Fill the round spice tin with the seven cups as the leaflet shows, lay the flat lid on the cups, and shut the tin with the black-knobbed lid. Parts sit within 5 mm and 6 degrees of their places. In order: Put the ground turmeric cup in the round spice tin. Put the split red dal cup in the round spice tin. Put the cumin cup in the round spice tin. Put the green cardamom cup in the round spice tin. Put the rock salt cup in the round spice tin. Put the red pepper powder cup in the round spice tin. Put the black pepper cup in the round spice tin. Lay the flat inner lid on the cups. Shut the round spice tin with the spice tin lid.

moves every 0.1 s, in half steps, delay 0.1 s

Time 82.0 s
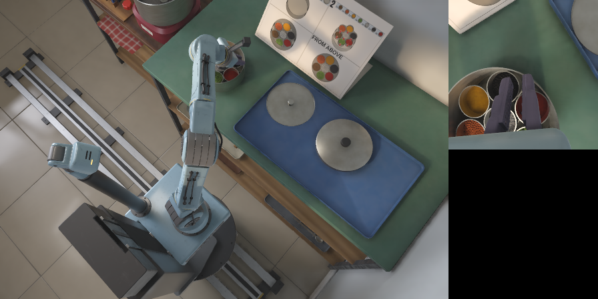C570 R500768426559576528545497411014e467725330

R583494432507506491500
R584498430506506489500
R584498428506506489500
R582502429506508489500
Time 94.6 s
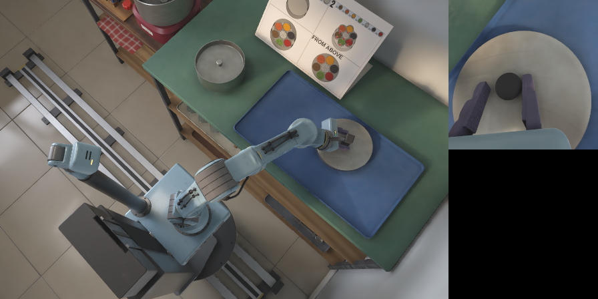C570 R585783351583556497496500400041e480727308

R500500500500500500465
hold
hold
R500500500
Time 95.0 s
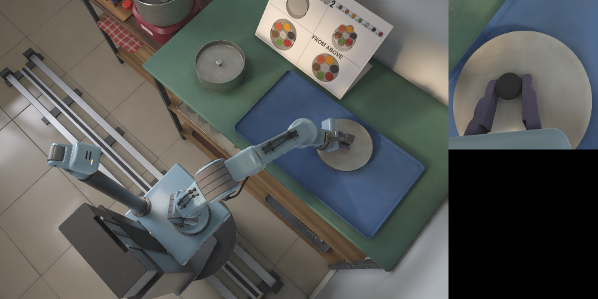C570 R585783351583556497496500400031e480727308

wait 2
R500488500
R498472500
R497446505500494500500
R491426509500488500500
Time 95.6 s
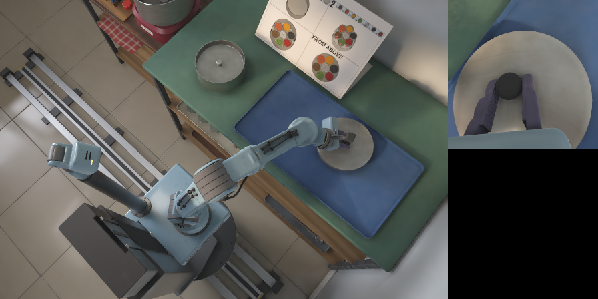C570 R585779351583556497496500400031e479726308

R471416525502482500500
R450422540502478500500
R432442555500476500500
R421468563500474500500
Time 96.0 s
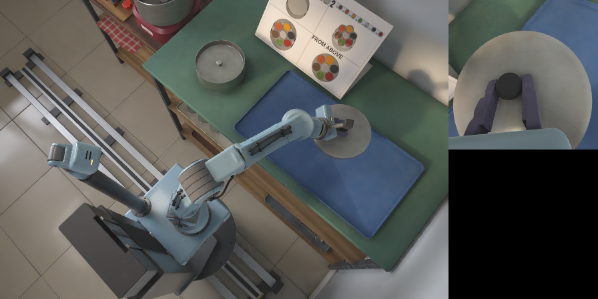C570 R577763357582556509511500401031e470723307

R413486568500472500500
R412496568500472500500
R412500570500472500500
R410500571500472500500
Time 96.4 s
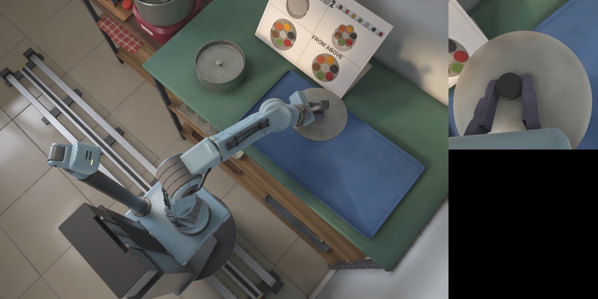C570 R559760372579556526531500405031e455720310

R412500568500472500500
R412500568500472500500
R410502569502472500500e451500510
R410502569502470502500e458502505
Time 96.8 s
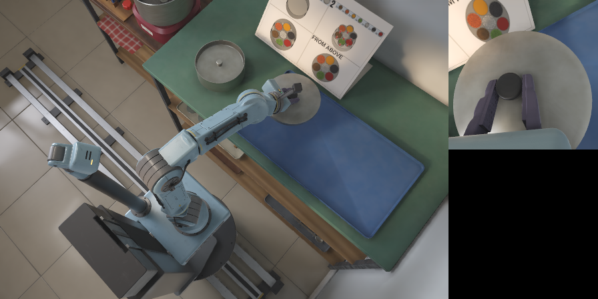C570 R539760387572556541550499414031e442719313

R412500568500472502500
R412500568500472500500
R410500569500472500500e494498487
R409500567500474500500e506498485
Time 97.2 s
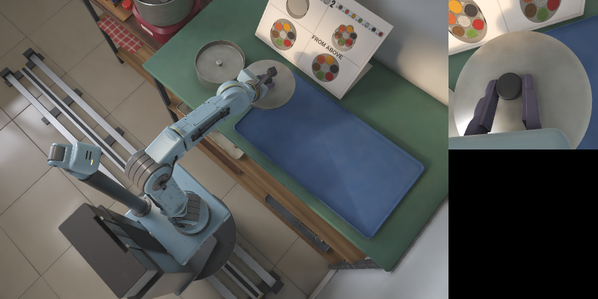C570 R520760402561556556567500426031e435720314

R415500564500476500500e512498488
R420500561500478500500e514500496
R433500551500484502500
R447500539500488502500
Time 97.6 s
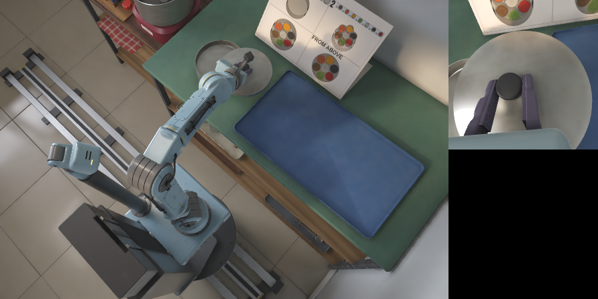C570 R502760415551556565579499439031e437720311

R464498526500492500500
R478500516500494500500
R491500507
hold
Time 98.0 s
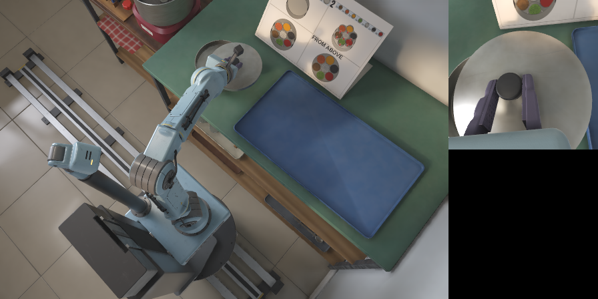C570 R495760420547556568582500443031e438720312

hold
hold
R491500505
R480500515
R464504528
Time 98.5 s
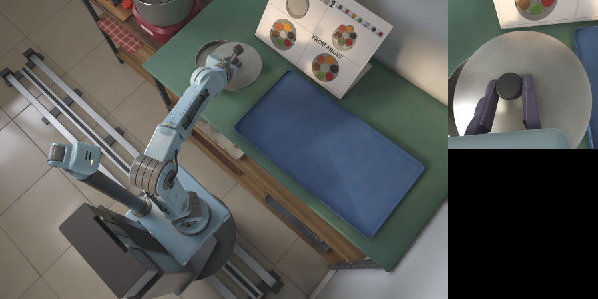C570 R494760421547556568582500443031e438720312

R451506538
R447508539
R457510533
R471516521
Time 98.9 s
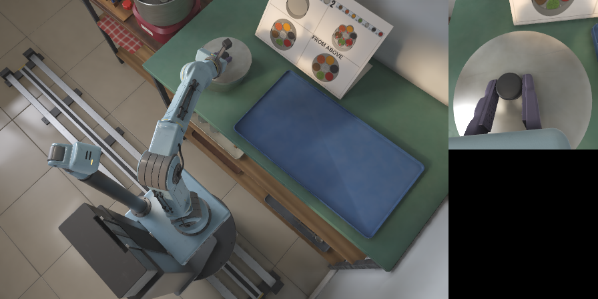C570 R485762428547556568582500443031e443720315

R485518510
R494518503
R500516500
R502516500
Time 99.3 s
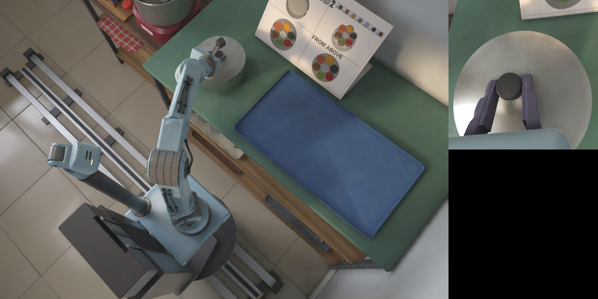C570 R481766431547556568582500443031e448720317

R500516500
R500516500
R500514498
hold
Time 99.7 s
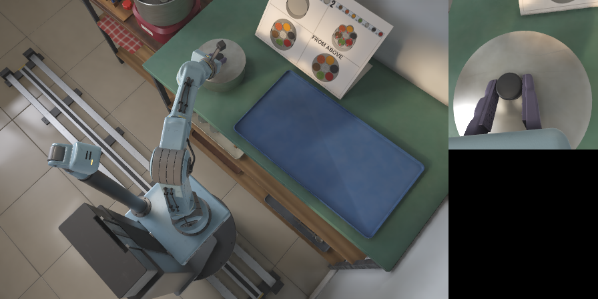C570 R481769431547556568582500443031e450720318

hold
R500506500
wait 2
R500500500500500500500
hold
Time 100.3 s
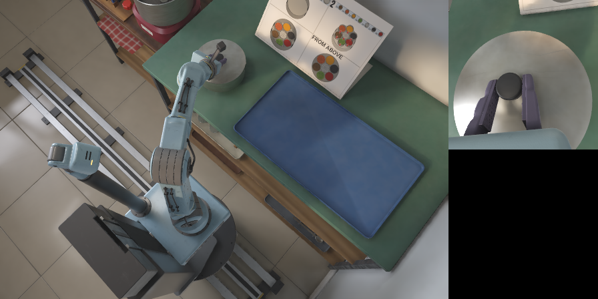C570 R481770431547556568582500443031e450720318

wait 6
R500500500500500500513
hold
hold
hold
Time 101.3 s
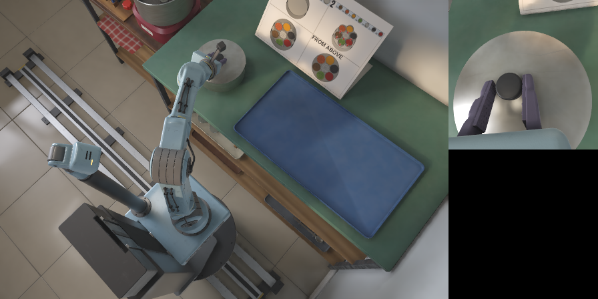C570 R481770431547556568582500443042e449720318

R500500500500500500528
R500494498
R503486495
R498470486
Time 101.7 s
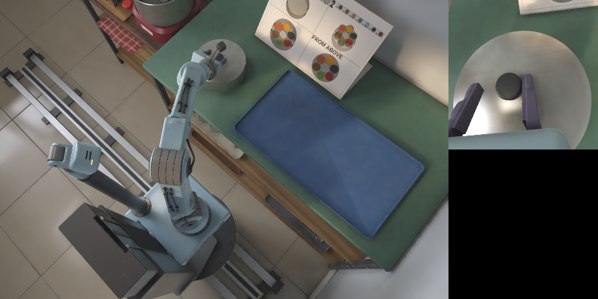C570 R481769431547556568582500443062e449720317

R492452473
R480438461e423498461
R470436448e426502451
R460434439e426506441
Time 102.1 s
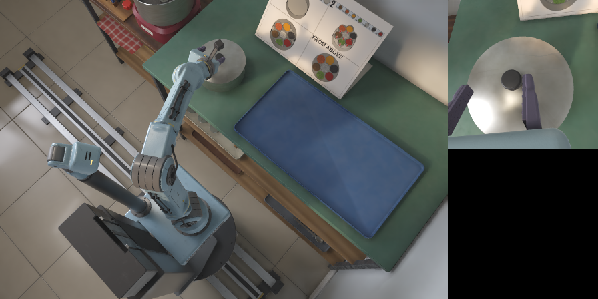C570 R480760426548555568582500443072e437720313

R461440443e441508448
R478464461e464506463
R482476473
R490486485
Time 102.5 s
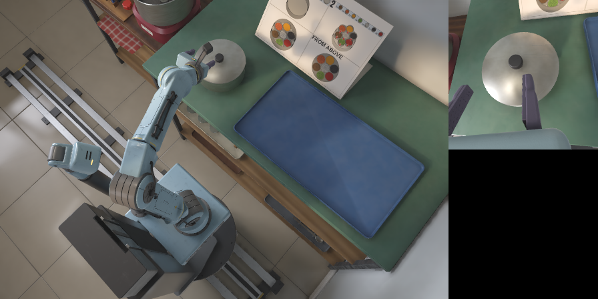C570 R472748414547555569582500443072e424721302

R497494494
hold
hold
hold
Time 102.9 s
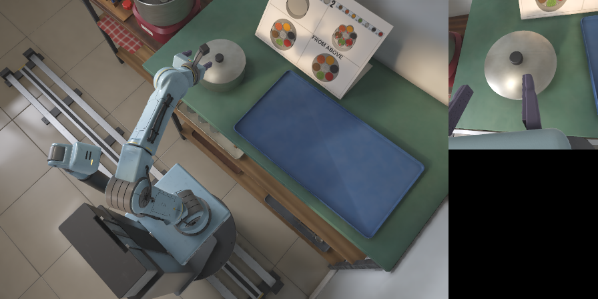C570 R471746412547556568582500443072e423721300

hold
hold
hold
hold
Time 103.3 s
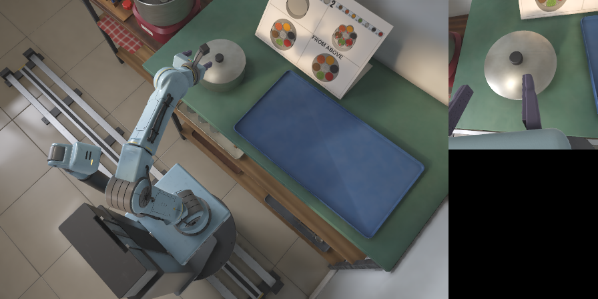C570 R471746413547556568582500443072e423721300

hold
hold
hold
hold
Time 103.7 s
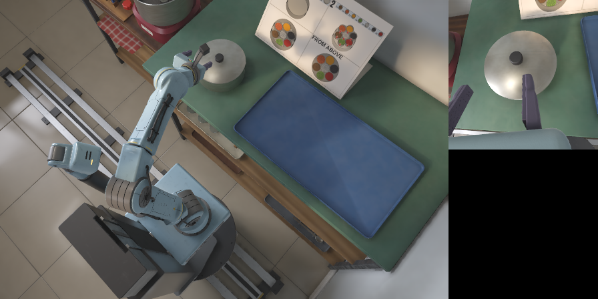C570 R471746413547556568582500443072e423721300

done
